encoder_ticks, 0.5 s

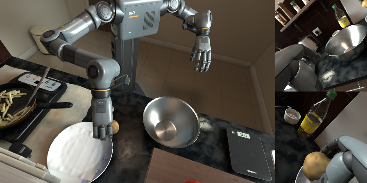R joints 35 75 -29 107 51 -77 59, 624 -397 1040, 0 -1 -100, 91 -41 0, 55, tips 17 11 124, 27 81 125, 6 84 124, -16 83 121. L joints 25 62 -20 143 47 -72 40, 504 121 1090, 23 -13 -97, -85 45 -26, 96, tips 17 13 122, 29 -106 123, 6 -107 125, -18 -107 121. Torso joints 663. Camera 883 -445 1577, -53 33 -78, 45 89 7
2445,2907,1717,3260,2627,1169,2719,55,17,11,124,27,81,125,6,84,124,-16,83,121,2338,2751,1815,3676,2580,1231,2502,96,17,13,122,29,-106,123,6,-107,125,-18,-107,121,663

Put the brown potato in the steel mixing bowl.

2554,2791,1636,3284,2603,1148,2668,40,19,38,119,26,65,123,6,76,123,-16,78,120,2338,2752,1816,3677,2581,1231,2502,96,17,13,122,29,-106,123,6,-107,125,-18,-107,121,663
